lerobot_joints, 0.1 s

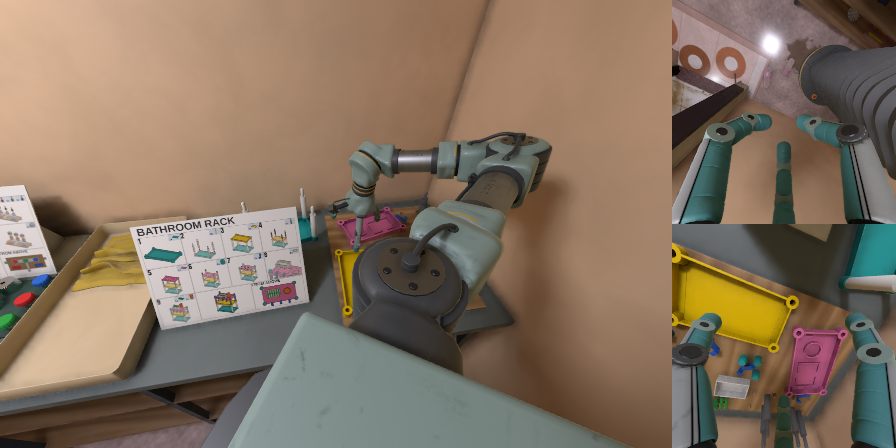R joints 86 115 -99 118 -124 86 -133, 210 -597 172, 10 -8 -99, 36 -93 11, 142, tips 0 -83 146, 71 41 147, -71 41 147. L joints 110 73 -81 135 -114 133 -72, 299 324 361, 0 0 -100, 0 -100 0, 34, tips 0 25 146, 21 -12 147, -21 -12 147. Torso joints 487. Base. Head -67 43. Camera 56 -78 679, 29 -68 -68, -92 -39 0
{"right_j1.pos": 86.1, "right_j2.pos": 115.3, "right_j3.pos": -98.9, "right_j4.pos": 117.6, "right_j5.pos": -124.4, "right_j6.pos": 86.2, "right_j7.pos": -132.6, "right_grip.pos": 100, "right_thumb_x.pos": 0.0, "right_thumb_y.pos": -82.6, "right_thumb_z.pos": 146.1, "right_index_x.pos": 71.0, "right_index_y.pos": 40.7, "right_index_z.pos": 147.0, "right_middle_x.pos": -70.8, "right_middle_y.pos": 40.6, "right_middle_z.pos": 146.9, "left_j1.pos": 110.4, "left_j2.pos": 72.9, "left_j3.pos": -81.3, "left_j4.pos": 135.5, "left_j5.pos": -113.7, "left_j6.pos": 132.5, "left_j7.pos": -72.2, "left_grip.pos": 24, "left_thumb_x.pos": 0.0, "left_thumb_y.pos": 25.1, "left_thumb_z.pos": 146.5, "left_index_x.pos": 21.4, "left_index_y.pos": -12.5, "left_index_z.pos": 146.7, "left_middle_x.pos": -21.5, "left_middle_y.pos": -12.5, "left_middle_z.pos": 146.7, "t1.pos": 487.5, "forward.pos": 0.0, "left.pos": 0.0, "turn_left.pos": 0.0, "pan.pos": -66.8, "tilt.pos": 42.7}

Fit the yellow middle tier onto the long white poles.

{"right_j1.pos": 85.3, "right_j2.pos": 119.9, "right_j3.pos": -103.5, "right_j4.pos": 127.5, "right_j5.pos": -126.7, "right_j6.pos": 84.7, "right_j7.pos": -129.5, "right_grip.pos": 100, "right_thumb_x.pos": 0.0, "right_thumb_y.pos": -81.8, "right_thumb_z.pos": 146.8, "right_index_x.pos": 71.0, "right_index_y.pos": 40.6, "right_index_z.pos": 147.0, "right_middle_x.pos": -70.7, "right_middle_y.pos": 40.5, "right_middle_z.pos": 147.0, "left_j1.pos": 110.2, "left_j2.pos": 72.9, "left_j3.pos": -81.4, "left_j4.pos": 135.5, "left_j5.pos": -113.7, "left_j6.pos": 132.3, "left_j7.pos": -72.2, "left_grip.pos": 24, "left_thumb_x.pos": 0.0, "left_thumb_y.pos": 24.7, "left_thumb_z.pos": 146.6, "left_index_x.pos": 21.8, "left_index_y.pos": -12.2, "left_index_z.pos": 147.1, "left_middle_x.pos": -21.8, "left_middle_y.pos": -12.2, "left_middle_z.pos": 147.1, "t1.pos": 488.4, "forward.pos": 0.1, "left.pos": -0.2, "turn_left.pos": 0.0, "pan.pos": -66.8, "tilt.pos": 42.7}
